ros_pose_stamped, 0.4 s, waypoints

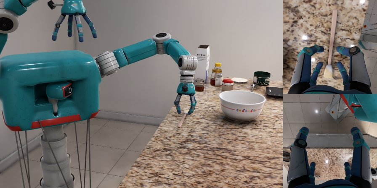R 353 42 388, 0 0 -100, 0 100 0, 126, tips 0 -73 123, 72 0 123, 0 72 123, -72 0 123. L 373 512 33, 16 -13 -98, 9 -98 15, 54, tips 0 30 123, 29 0 123, 0 -37 123, -37 0 123. Camera 1475 -268 536, -85 43 -30, 45 89 0
right_pose: {position: {x: 0.3526, y: 0.0418, z: 0.3883}, orientation: {x: -0.001, y: -1.000, z: -0.001, w: 0.000}}
right_gripper: {position: 0.1261}
right_thumb: {thumb_x: 0.0000, thumb_y: -0.0725, thumb_z: 0.1232}
right_index: {index_x: 0.0724, index_y: 0.0000, index_z: 0.1233}
right_middle: {middle_x: 0.0000, middle_y: 0.0724, middle_z: 0.1233}
right_ring: {ring_x: -0.0724, ring_y: 0.0000, ring_z: 0.1233}
left_pose: {position: {x: 0.3733, y: 0.5125, z: 0.0329}, orientation: {x: 0.993, y: 0.052, z: 0.079, w: 0.071}}
left_gripper: {position: 0.0545}
left_thumb: {thumb_x: 0.0000, thumb_y: 0.0305, thumb_z: 0.1227}
left_index: {index_x: 0.0294, index_y: 0.0000, index_z: 0.1231}
left_middle: {middle_x: 0.0000, middle_y: -0.0374, middle_z: 0.1233}
left_ring: {ring_x: -0.0368, ring_y: 0.0000, ring_z: 0.1234}

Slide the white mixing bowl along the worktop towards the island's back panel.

right_pose: {position: {x: 0.3525, y: 0.0416, z: 0.3883}, orientation: {x: -0.001, y: -1.000, z: -0.001, w: 0.000}}
left_pose: {position: {x: 0.4156, y: 0.5622, z: 0.1583}, orientation: {x: 0.979, y: 0.192, z: 0.062, w: -0.015}}
left_gripper: {position: 0.0509}
left_thumb: {thumb_x: 0.0000, thumb_y: 0.0318, thumb_z: 0.1226}
left_index: {index_x: 0.0317, index_y: 0.0000, index_z: 0.1231}
left_middle: {middle_x: 0.0000, middle_y: -0.0327, middle_z: 0.1233}
left_ring: {ring_x: -0.0326, ring_y: 0.0000, ring_z: 0.1234}
